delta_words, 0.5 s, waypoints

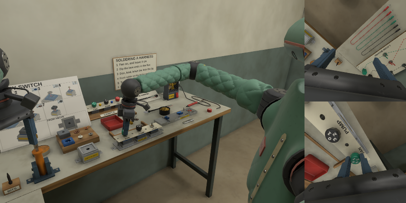R -131 462 803, -17 98 -5, 24 0 -97, 27. L -329 273 373, 0 100 0, -31 0 -95, 110. Base. Camera 535, 0 37 93, 100 1 0

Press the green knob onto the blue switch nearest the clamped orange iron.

R down 4 near 1 tipaway 0 open 15 L down 1 B500500500
